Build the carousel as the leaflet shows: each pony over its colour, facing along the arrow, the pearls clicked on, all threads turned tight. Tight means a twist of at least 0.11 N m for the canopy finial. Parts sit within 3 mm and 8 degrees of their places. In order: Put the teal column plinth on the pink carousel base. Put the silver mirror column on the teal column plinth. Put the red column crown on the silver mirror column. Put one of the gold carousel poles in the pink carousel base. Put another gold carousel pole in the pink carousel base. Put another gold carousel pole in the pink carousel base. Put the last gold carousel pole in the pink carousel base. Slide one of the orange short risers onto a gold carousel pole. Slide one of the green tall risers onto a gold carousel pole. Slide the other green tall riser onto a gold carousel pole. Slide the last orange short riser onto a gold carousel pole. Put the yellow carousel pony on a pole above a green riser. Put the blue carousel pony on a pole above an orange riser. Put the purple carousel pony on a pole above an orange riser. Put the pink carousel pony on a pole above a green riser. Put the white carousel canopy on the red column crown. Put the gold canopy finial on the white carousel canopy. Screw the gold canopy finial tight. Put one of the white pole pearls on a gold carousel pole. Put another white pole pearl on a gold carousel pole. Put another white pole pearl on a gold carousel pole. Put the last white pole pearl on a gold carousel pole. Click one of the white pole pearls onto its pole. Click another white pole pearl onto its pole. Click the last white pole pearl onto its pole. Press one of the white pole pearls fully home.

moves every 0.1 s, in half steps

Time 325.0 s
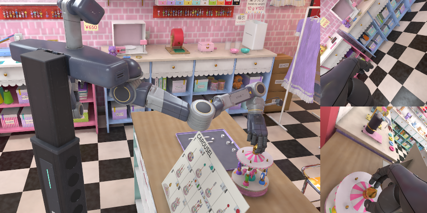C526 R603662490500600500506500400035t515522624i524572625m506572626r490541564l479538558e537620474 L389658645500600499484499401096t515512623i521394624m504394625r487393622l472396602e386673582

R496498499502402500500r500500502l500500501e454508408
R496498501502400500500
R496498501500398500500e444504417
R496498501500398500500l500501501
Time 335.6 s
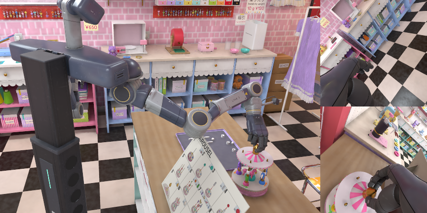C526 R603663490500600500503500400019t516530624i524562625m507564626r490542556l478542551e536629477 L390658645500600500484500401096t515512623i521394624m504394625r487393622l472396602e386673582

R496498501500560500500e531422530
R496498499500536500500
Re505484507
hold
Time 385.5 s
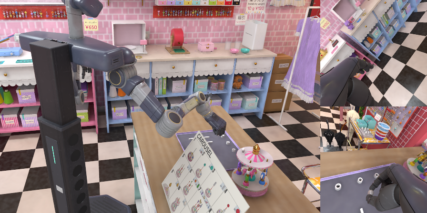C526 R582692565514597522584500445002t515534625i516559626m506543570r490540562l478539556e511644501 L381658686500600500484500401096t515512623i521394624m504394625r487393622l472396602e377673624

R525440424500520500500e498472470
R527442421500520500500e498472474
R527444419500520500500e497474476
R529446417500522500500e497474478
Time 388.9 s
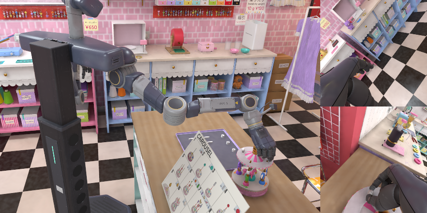C526 R613669482525597507525500403002t516534625i516559626m506544569r490540562l479540555e515624493 L382658686500600500484500401096t515512623i521394624m504394625r487393622l472396602e377673624

R496504499
hold
hold
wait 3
R496500501
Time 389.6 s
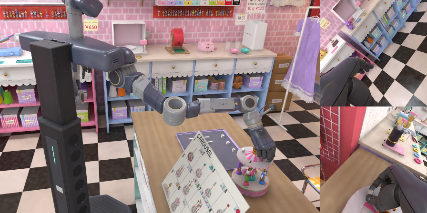C526 R613670482525597507525500403002t516534625i516559626m506544569r490540562l479540555e515624493 L382658686500600500484500401096t515512623i521394624m504394625r487393622l472396602e377673624

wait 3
Rt500504499i500497499
Rt500501500i500499500
Rt500499500i500501500
Rt500498500i500502500
Rt500497500i500503500
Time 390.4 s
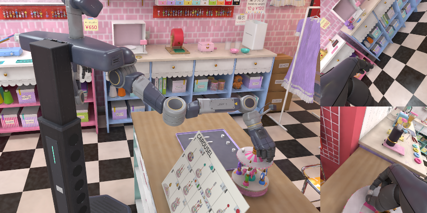C526 R613670482525597507525500403004t516532625i516560626m506544569r490540562l479540555e515624493 L382658686500600500484500401096t515512623i521394624m504394625r487393622l472396602e377673624

R498498500t500496500i499505500
Rt500493500i499508500m500500502r500500502l500500502
Rt499495499i499506499l500499502
Rm500500502r500500502l500499503
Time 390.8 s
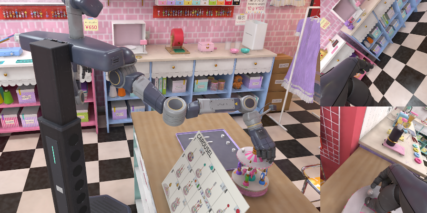C526 R613670482525597507525500403014t516526625i515567626m506543571r490540563l479540557e515624493 L382658686500600500484500401096t515512623i521394624m504394625r487393622l472396602e377673624

Rm500500502r500500502l500500502
R498496498m500500502r500500502l500500502
R498490498m500500502
R498482500m500500502r500500501
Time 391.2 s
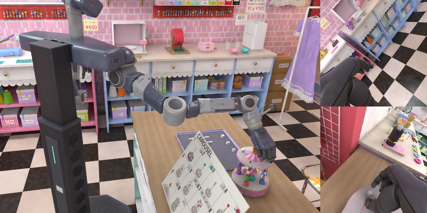C526 R613669482525597507525500403015t515526624i515568625m506543573r490540565l478539559e515624493 L382658686500600500484500401096t515512623i521394624m504394625r487393622l472396602e377673624

R496476501i500499500
R496472499
R498466498
R498464500
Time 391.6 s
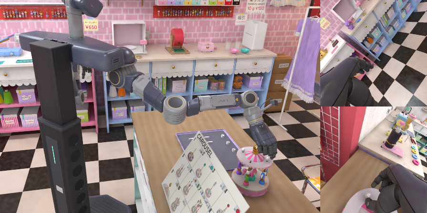C526 R613663482525597507524500403015t515526624i515568625m506543574r490540566l478539560e515622492 L382658686500600500484500401096t515512623i521394624m504394625r487393622l472396602e377673624

R496478501
R498492500
hold
hold
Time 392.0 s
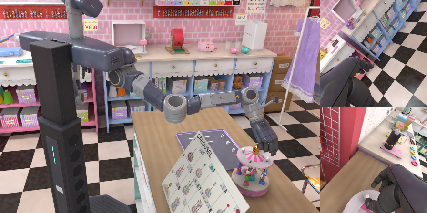C526 R613661482525597507525500403015t515526624i515568625m506543574r490540566l478539560e516621492 L382658686500600500484500401096t515512623i521394624m504394625r487393622l472396602e377673624

hold
Re501516508
Re502532516
Re505536521
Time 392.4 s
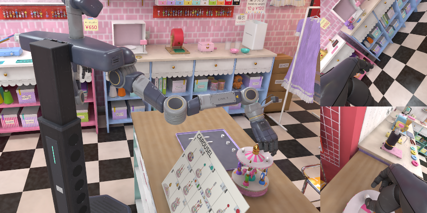C526 R613661482525597507525501403015t515526624i515568625m506543574r490540566l478539560e516624494 L382658686500600500484500401096t515512623i521394624m504394625r487393622l472396602e377673624

Re506536525
Re506536529
Re506534529
Re507530531
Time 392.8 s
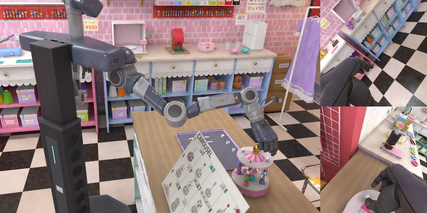C526 R613661482525597507525501403015t515526624i515568625m506543574r490540566l478539560e517632499 L382658686500600500484500401096t515512623i521394624m504394625r487393622l472396602e377673624

Re507528533
Re509524535
Re509522537
Re510520539
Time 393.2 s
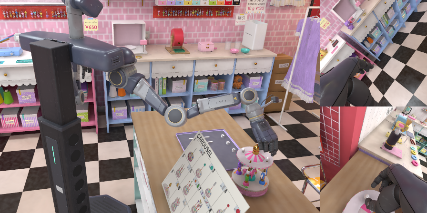C526 R613661482525597507525501403015t515526624i515568625m506543574r490540566l478539560e519637507 L382658686500600500484500401096t515512623i521394624m504394625r487393622l472396602e377673624

Re510516539
Re509512535
hold
hold
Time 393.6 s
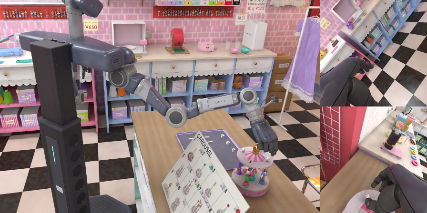C526 R613661482525597507525501403015t515526624i515568625m506543574r490540566l478539560e520640514 L382658686500600500484500401096t515512623i521394624m504394625r487393622l472396602e377673623

hold
R507488517500496500500
R516478540498490502500t501506499i501493499m500500499r500500499l501500499
R510478555499478504500t500501500i500499500m500501500r500500501l501500500
